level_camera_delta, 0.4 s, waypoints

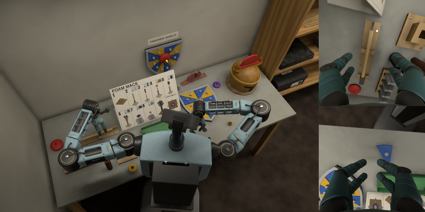R 211 1394 773, 2 100 0, -89 2 -45, 22, tips 19 -19 131, 19 19 131, -19 19 131, -19 -19 131. L -368 1380 781, 0 100 1, 56 0 -83, 86, tips 19 51 131, 19 -51 131, -19 -51 131, -19 51 131. Base. Camera 1515, 0 83 56, 100 0 0

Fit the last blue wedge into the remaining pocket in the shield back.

R440546481499468503501i500500500m500500500r500501500 L500500500500500500501t500500500i500500500m500499500r500500500 B500500500
